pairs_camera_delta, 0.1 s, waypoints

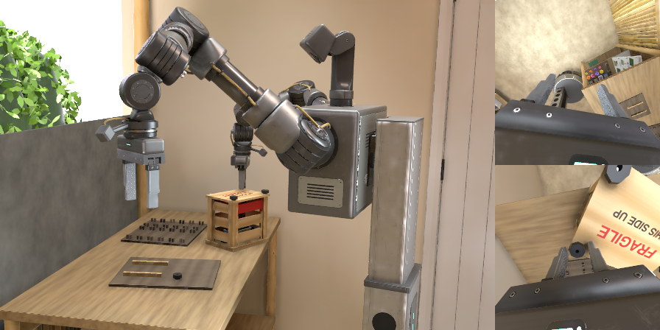R -21 77 2229, -2 99 15, -11 15 -98, 38. L -210 64 1120, -1 99 15, -62 -12 77, 80. Base. Camera 618, 2 -99 -15

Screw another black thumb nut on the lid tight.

R: position x=+0 y=+0 z=+0 rotation rx=-0.5 ry=+36.9 rz=+6.0 grip=-38 | L: position x=+0 y=+0 z=+0 rotation rx=+0.1 ry=+0.1 rz=-0.1 | base forward=-1 left=+0 turn_left=+0.0
